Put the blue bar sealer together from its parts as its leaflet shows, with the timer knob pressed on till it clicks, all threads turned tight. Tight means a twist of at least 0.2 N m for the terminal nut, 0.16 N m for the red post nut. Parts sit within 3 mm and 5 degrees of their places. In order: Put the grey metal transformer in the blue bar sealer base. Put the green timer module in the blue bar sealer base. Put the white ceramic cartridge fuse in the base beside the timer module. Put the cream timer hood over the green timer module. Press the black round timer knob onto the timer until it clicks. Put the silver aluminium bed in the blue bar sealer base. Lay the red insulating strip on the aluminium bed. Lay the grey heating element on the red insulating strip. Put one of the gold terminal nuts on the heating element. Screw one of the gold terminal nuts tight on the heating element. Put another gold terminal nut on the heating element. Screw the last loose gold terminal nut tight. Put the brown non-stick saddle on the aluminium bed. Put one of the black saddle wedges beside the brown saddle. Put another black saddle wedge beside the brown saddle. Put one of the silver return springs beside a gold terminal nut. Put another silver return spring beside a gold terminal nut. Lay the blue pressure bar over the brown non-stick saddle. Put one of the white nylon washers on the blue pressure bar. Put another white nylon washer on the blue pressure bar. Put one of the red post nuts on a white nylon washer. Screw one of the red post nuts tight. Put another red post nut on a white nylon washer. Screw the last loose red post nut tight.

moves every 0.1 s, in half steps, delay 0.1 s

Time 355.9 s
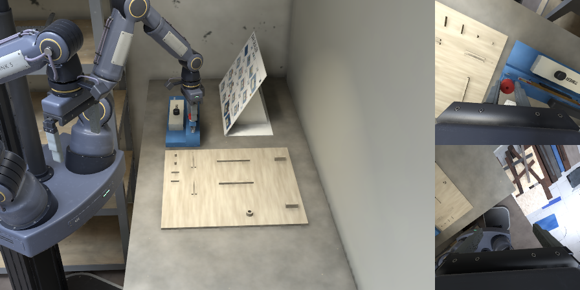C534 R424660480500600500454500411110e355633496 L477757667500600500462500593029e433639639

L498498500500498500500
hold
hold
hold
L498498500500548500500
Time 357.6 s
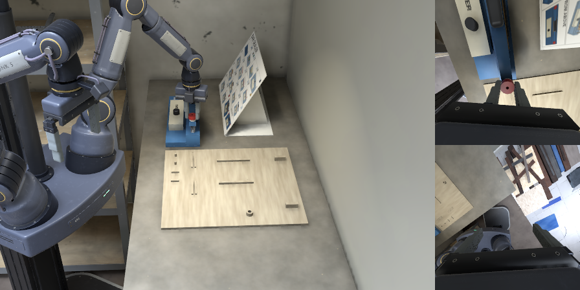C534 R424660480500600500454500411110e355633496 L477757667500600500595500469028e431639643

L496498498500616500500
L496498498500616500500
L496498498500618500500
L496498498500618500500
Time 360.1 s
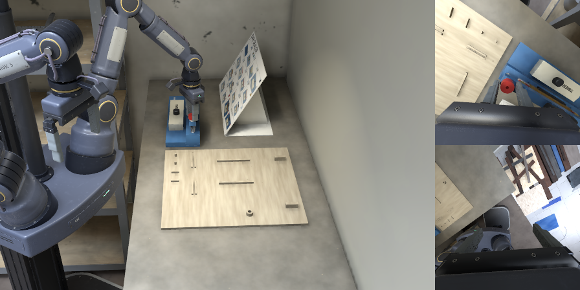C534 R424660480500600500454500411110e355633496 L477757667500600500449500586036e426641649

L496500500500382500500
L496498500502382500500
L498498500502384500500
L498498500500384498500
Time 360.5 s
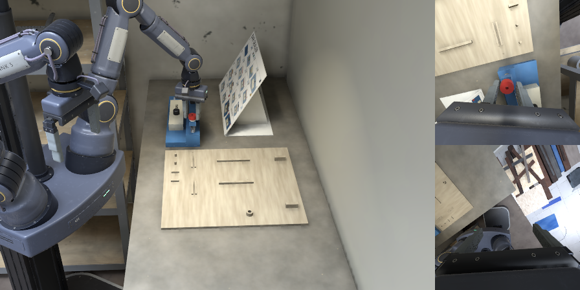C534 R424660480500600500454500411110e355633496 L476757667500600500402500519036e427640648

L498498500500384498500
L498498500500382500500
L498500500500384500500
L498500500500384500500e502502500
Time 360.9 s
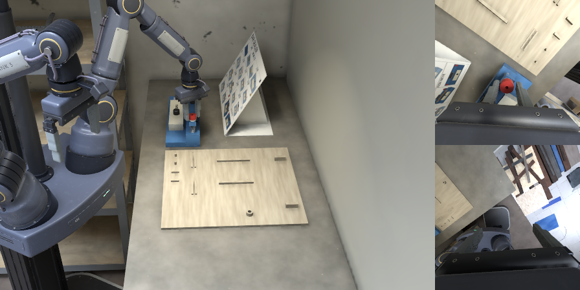C534 R424660480500600500454500411110e355633496 L477757667500600500422500438036e428640646

L498500500500382500500
L498498500500382500500
L498498500500382500500
L498498500500384500500
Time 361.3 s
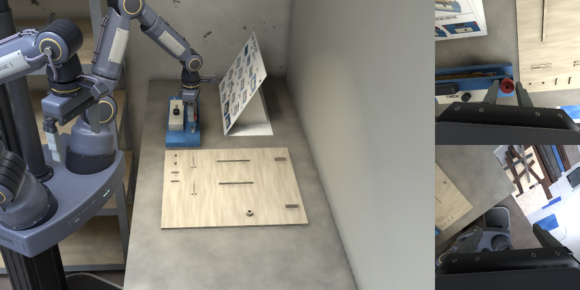C534 R424660480500600500454500411110e355633496 L477757667500600501496501400036e429640645

L498498500500382498500
L498498500500384498500
L496498500498384500500
L496500500498384500500
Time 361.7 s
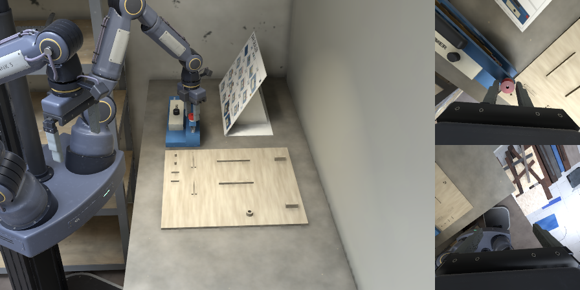C534 R424660480500600500454500411110e355633496 L477757667500600500574500432036e430640644

L498500500500384500500
L498498498500382500500
L498498498500382500500
L498498500500382500500
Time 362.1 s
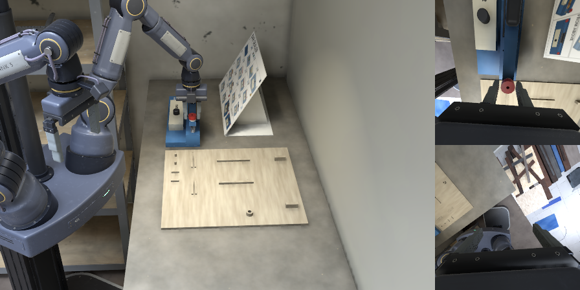C534 R424660480500600500454500411110e355633496 L477757667500600500599500511036e431639642

L498498500500382500500
L498498500500382498500e502498498
L498500498500382498500
L496500500500384500500
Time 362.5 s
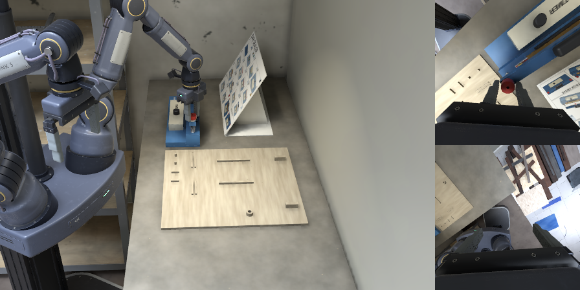C534 R424660480500600500454500411110e355633496 L477757667500600500556500583036e432639641

L498498500500384500500
L498498500500390500480
L498498500500418500500
L498498500500450500500
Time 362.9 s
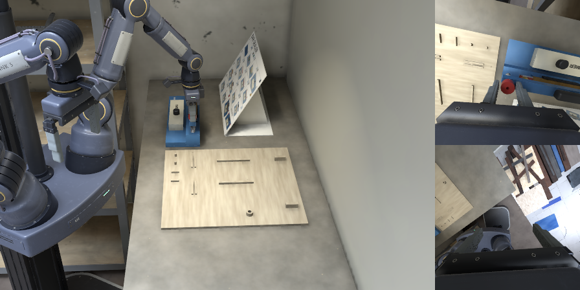C534 R424660480500600500454500411110e355633496 L476757667500600500478500598036e433639639

L498498500500478500500
hold
hold
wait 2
L498498500500548500500
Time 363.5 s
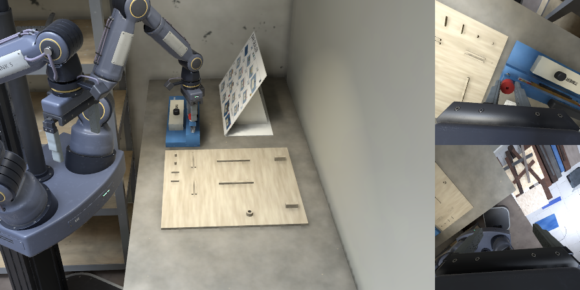C534 R424660480500600500454500411110e355633496 L477757667500600500463500593029e434639639

L498498500500596500500
L498498500500616500500
L498498500500616500500
L498498498500618500500
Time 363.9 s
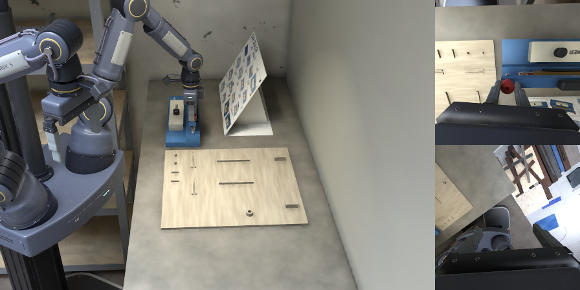C534 R424660480500600500454500411110e355633496 L477757667500600500517500598029e433639640

L498498498500618500500
L498498498500620500500
L498498498500620500500
L498498498500618500500
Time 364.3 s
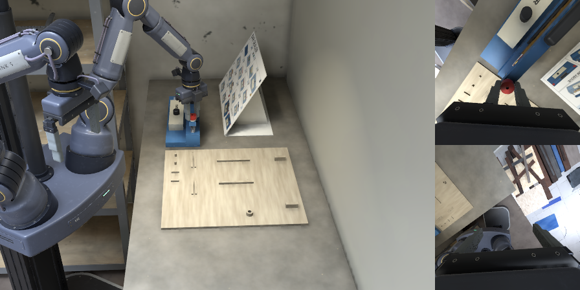C534 R424660480500600500454500411110e355633496 L477757667500600500586500551029e432639642

L496498496500618500500
L496498496500616500500
L496498496500618500500
L496498496500618500500
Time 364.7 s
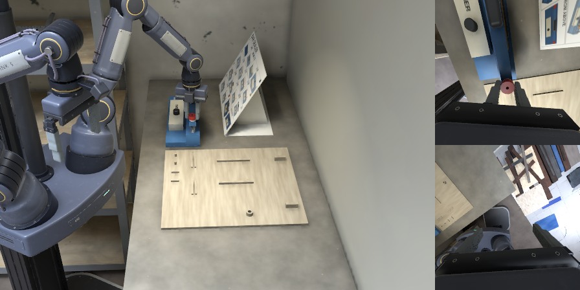C534 R424660480500600500454500411110e355633496 L477757667500600500595500467029e431639643

L496498496500616500500
L496498498500616500500
L494498498500620500500e489502511
L494498498500618500500
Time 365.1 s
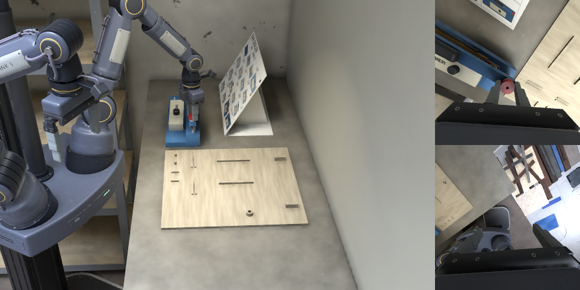C534 R424660480500600500454500411110e355633496 L477757667500600500537500407029e430639644

L494498498500618500500
L494498498500618500500
L494498498500618500500
L494498500500618500500
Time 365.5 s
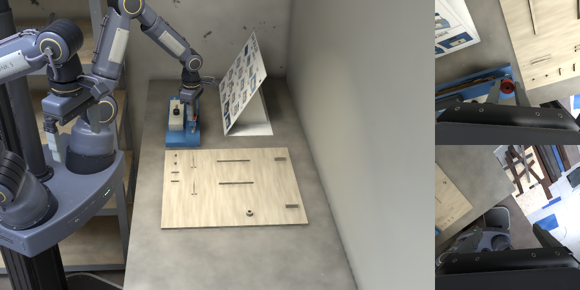C534 R424660480500600500454500411110e355633496 L477757667500600500454500411029e428640646

L494498500500618500500
L496498500502620500500
L496498500502620500500
L496498500500616500500
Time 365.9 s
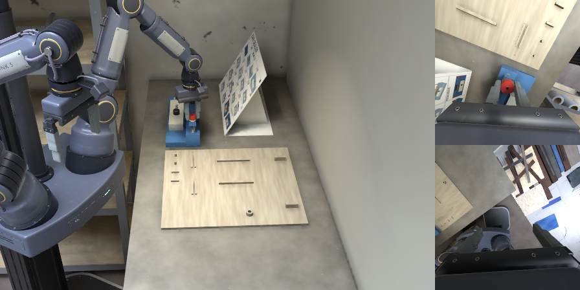C534 R424660480500600500454500411110e355633496 L477757667500600500402500478029e428640647

L496498500500618500500
L496498500502616500500
L496498500502610500510
L498498500500582500508
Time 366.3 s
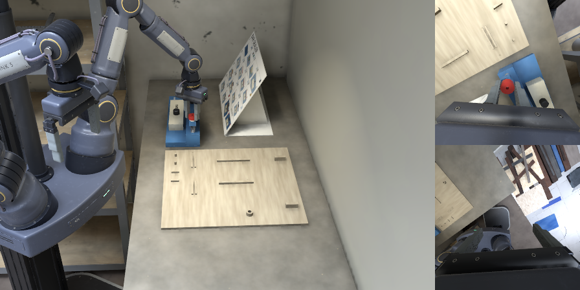C534 R424660480500600500454500411110e355633496 L477757667500600500420500560029e427640648

L498496500500548500500
L498496500500524500500
hold
hold
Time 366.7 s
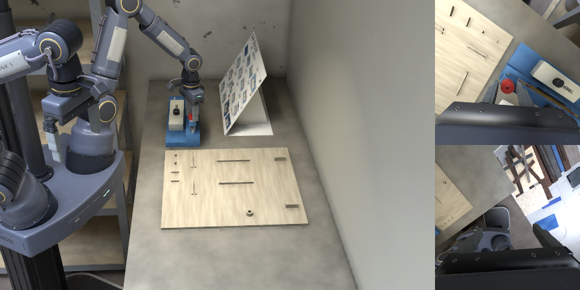C534 R424660480500600500454500411110e355633496 L477757667500600500452500588039e426641649

hold
hold
hold
L498500500500452500500
L498500500500404500500
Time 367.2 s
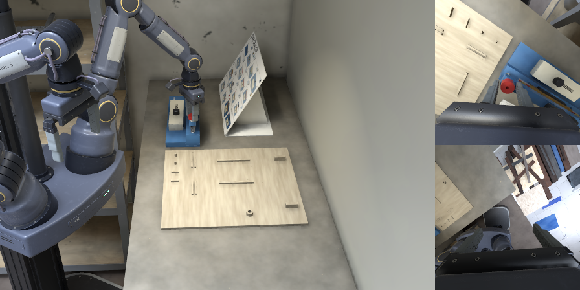C534 R424660480500600500454500411110e355633496 L477757667500600500449500586037e426641649

L498500500500382500500
L498498500500382500500
L498498500500380500500
L498498500502382500500e500500498
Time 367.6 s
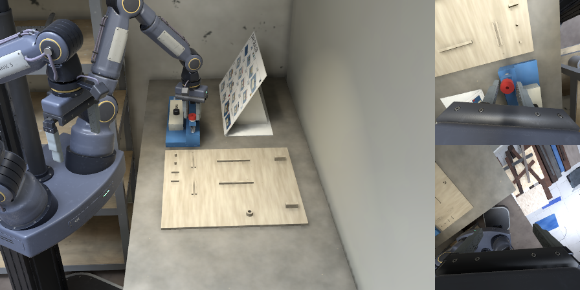C534 R424660480500600500454500411110e355633496 L477757667500600500402500520037e428640648

L498500498500382500500
L496500500500384500500
L498498500500384500500
L498498500500380500500
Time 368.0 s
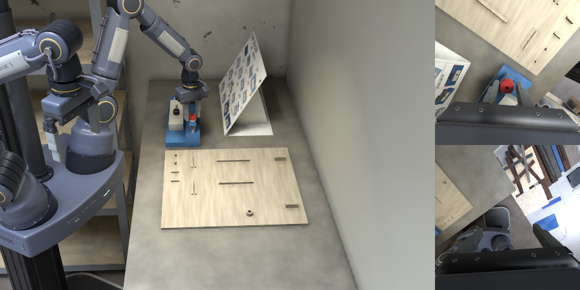C534 R424660480500600500454500411110e355633496 L477757667500600500421500439037e428640647

L498498500500380500500
L498498500500384500500
L498498498500382498500
L498500498500384498500
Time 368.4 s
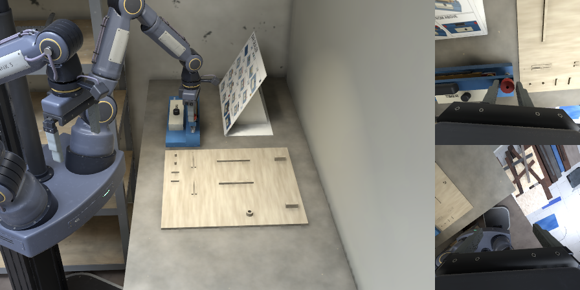C534 R424660480500600500454500411110e355633496 L477757667500600500497500400037e429640645

L498500500500382500500
L498498500500384500500
L498498500500384500500
L496498500498382500500
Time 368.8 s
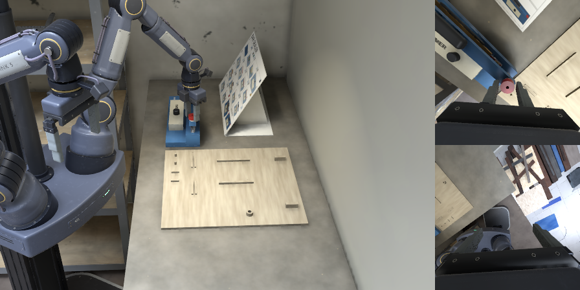C534 R424660480500600500454500411110e355633496 L477757667500600501573500432037e430640644

L498498500498380498500
L498498500500382498500
L498498500500382500500
L498500500500382500500
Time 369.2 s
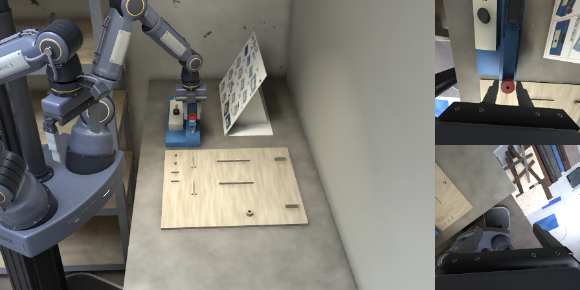C534 R424660480500600500454500411110e355633496 L477757667500600500599500512037e431639642

L498500500500382500500e502500498
L496498498500382500500
L496498500500384500500
L498498498500384500500
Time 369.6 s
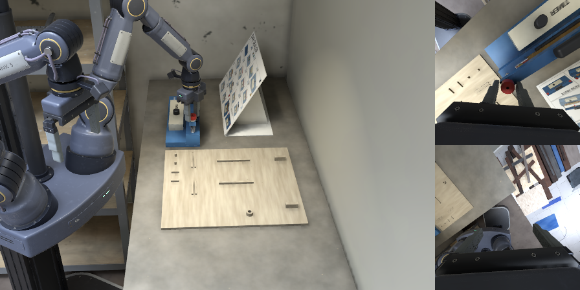C534 R424660480500600500454500411110e355633496 L476757667500600500554500584037e432639641

L498500500500384498500
L498498500500388498480
L498498500500418500500
L498498500500450500500
